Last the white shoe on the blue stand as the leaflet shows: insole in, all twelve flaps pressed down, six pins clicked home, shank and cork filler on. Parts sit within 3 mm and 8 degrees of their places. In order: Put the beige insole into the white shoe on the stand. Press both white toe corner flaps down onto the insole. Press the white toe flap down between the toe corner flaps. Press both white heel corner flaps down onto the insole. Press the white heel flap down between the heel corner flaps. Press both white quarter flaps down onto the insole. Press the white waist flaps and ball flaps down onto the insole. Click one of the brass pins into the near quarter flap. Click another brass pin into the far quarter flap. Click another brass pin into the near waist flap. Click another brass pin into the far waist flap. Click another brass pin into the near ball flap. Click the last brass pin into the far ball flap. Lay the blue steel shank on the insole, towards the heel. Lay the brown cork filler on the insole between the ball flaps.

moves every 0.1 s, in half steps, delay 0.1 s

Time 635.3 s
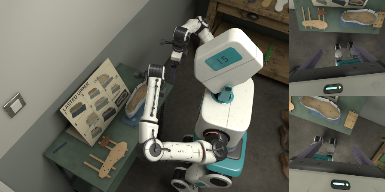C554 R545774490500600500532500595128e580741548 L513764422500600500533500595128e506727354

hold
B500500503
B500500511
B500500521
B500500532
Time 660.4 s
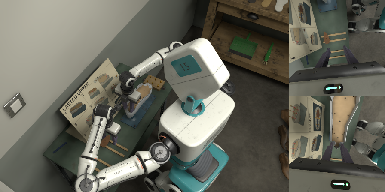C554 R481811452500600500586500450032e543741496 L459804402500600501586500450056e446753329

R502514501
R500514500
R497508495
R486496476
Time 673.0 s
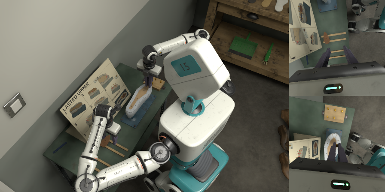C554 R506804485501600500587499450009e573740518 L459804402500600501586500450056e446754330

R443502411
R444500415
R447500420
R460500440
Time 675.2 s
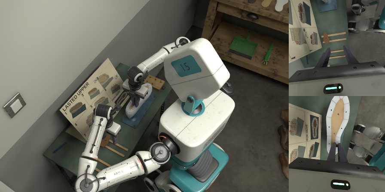C554 R491811461500600501586501450009e551741505 L459804402500600501586500450056e446754329

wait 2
R500508500
R500502500498500499514
R500502500500500500512
hold
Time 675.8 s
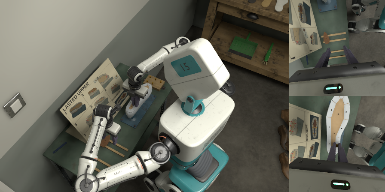C554 R491812461500600501586501450021e551741505 L459804402500600501586500450056e446754329

hold
R500498500
hold
hold
hold
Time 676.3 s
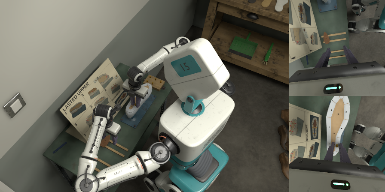C554 R491812461500600501586501450021e551741505 L459804402500600501586500450056e446754329

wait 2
R503478505
R508460517
R523464547
R536482578
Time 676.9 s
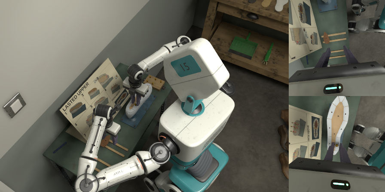C554 R492806464499600501586501450021e556738508 L459804402500600501586500450056e446754329

R542492592
R546498595e571504543
R544500594e573504538
R544500594e570508533
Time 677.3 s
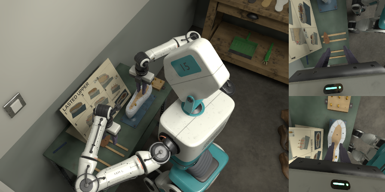C554 R500804481499600501586501450021e567739515 L459804402500600501586500450056e446754329

R543500596e567512528
R543502596e564512523
R544510592e563514519
R541524587
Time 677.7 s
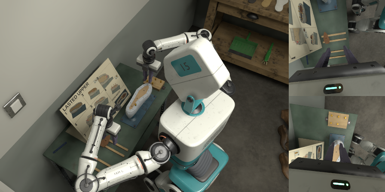C554 R510805502499600501586501450021e583742522 L459804402500600501586500450056e446753329

R534550575
R524574558
R514588535500500500500
R507590514
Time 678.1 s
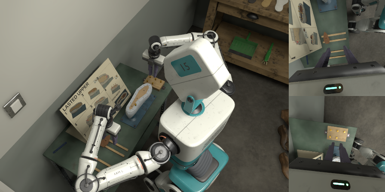C554 R517815519500600500586501450021e592748525 L459804402500600501586500450056e446754329

R501570502
R500544500
R500520500
hold
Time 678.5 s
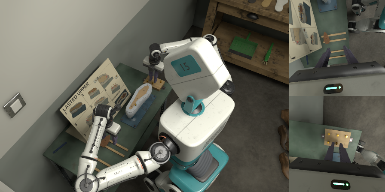C554 R518830520500600500586500450021e593755526 L459804402500600501586500450056e446754329

hold
hold
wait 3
R498514499
R496526501
